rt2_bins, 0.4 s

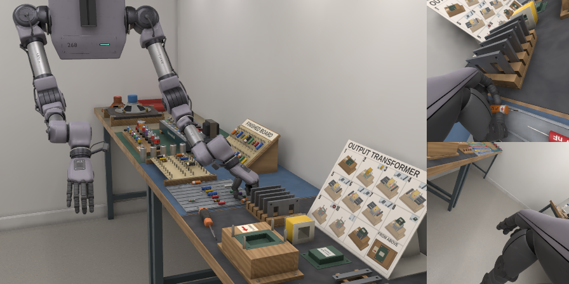R 621 -38 901, 0 -1 -100, 100 0 0, 96, tips 15 -12 123, 26 105 124, 5 106 125, -16 106 122, -40 102 103. L 511 519 809, 4 3 -100, -57 -82 -5, 6, tips 15 -28 108, 21 -54 110, 5 -44 74, -11 -40 66, -27 -38 59. Base. Camera 2176 -24 1516, -94 23 -27, 24 97 1

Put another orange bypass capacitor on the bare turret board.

0 128 128 128 128 128 128 0 128 128 128 128 128 128 128 128 128 128 128 128 128 128 128 128 128 131 128 128 128 255 128 127 128 128 130 128 128 128 125 128 128 124 128 128 126 128 128 128
